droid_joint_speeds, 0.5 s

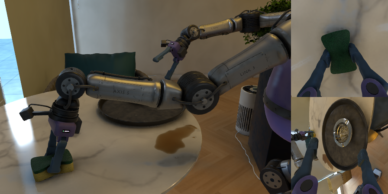R joints 81 1 -92 64 -74 35 -119, 563 192 870, 14 78 -61, -11 -60 -79, 100. L joints 46 39 36 46 -10 -83 18, 466 787 779, 12 32 -94, 94 -35 0, 41. Torso joints 153. Camera -67 1045 1175, 60 -70 -38, -76 -65 -1

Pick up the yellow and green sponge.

[0.00, 0.00, 0.00, 0.00, 0.00, 0.00, 0.00, 0.00, 0.26, -0.22, 0.60, 0.00, -0.71, 0.11, -0.30, 0.60, -0.001]
